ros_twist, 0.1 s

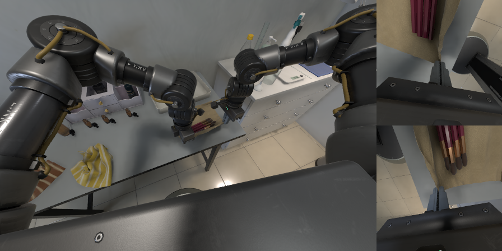R 453 -267 59, 0 0 -100, 97 24 0, 2. L 389 -45 58, 0 0 -100, -97 -23 0, 2. Base. Head -11 55. Camera 120 -14 562, 56 -11 -82, -19 -98 0

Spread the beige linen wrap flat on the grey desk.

right_twist: {linear: {x: -0.041, y: -0.026, z: -0.007}, angular: {x: 0.00, y: 0.00, z: 0.00}}
right_gripper: {position: 0.001}
left_twist: {linear: {x: -0.025, y: -0.017, z: -0.006}, angular: {x: 0.00, y: 0.00, z: 0.00}}
left_gripper: {position: 0.000}
cmd_vel: {linear: {x: 0.000, y: 0.000}, angular: {z: 0.00}}
head: {pan: 0.00, tilt: 0.00}
